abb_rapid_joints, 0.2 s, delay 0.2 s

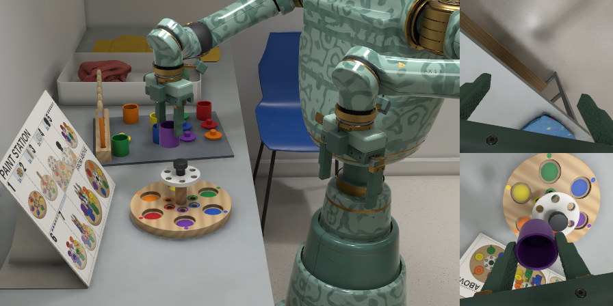R joints 63 22 -54 90 113 -141 92, 499 -132 211, 1 0 -100, -26 96 0, 46. L joints 98 73 -93 113 125 -108 74, 410 370 272, 1 0 -100, 0 100 0, 110. Torso joints 397. Base. Camera 1136 1109 843, -49 -75 -45, -84 54 1
T_ROB_R: MoveAbsJ [63.1,22.3,-54.4,90.2,113.3,-140.8,92.3], vmax, fine, tool0;
T_ROB_R: g_MoveTo 46.4;
T_ROB_L: MoveAbsJ [97.6,73.0,-93.1,112.7,125.2,-108.2,74.3], vmax, fine, tool0;
T_ROB_L: g_MoveTo 110.0;
Set_torso [397.1];
Set_base [0.0,0.0,0.0];

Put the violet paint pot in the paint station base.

T_ROB_R: MoveAbsJ [68.1,8.0,-56.9,76.5,108.2,-138.2,76.3], vmax, fine, tool0;
T_ROB_R: g_MoveTo 41.3;
T_ROB_L: MoveAbsJ [97.5,73.0,-93.1,112.7,125.1,-108.0,74.2], vmax, fine, tool0;
Set_base [0.1,-0.1,0.0];
